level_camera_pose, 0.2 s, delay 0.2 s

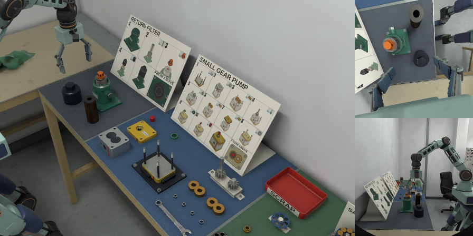R -424 888 1392, 0 100 1, -70 0 -71, 118. Base. Camera 1080, 0 65 76, 100 0 0
R394722598500600501430500429118 B500500500

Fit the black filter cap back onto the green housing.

R385730599499600500454500411118
